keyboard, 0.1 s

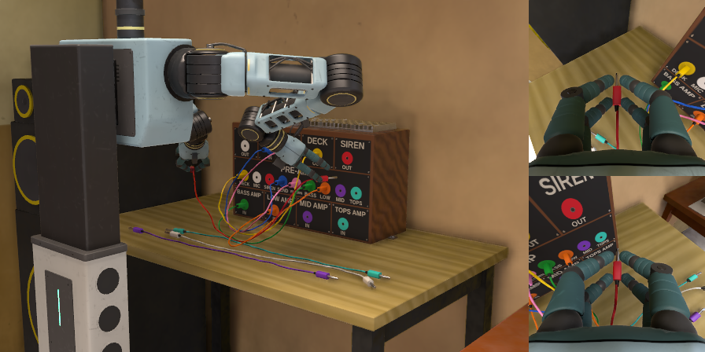R 142 299 1730, 76 58 30, 31 8 -95, 6, tips 19 -11 131, 19 11 131, -19 13 132, -19 -13 132. L -213 317 1979, -14 58 81, 99 0 17, 6, tips 19 11 131, 19 -11 131, -19 -13 132, -19 13 131. Base. Camera 511, 0 18 98, 100 0 0

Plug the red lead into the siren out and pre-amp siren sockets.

R> d4 r7 w8 i1 q4 L> d15 r8 s6 e4
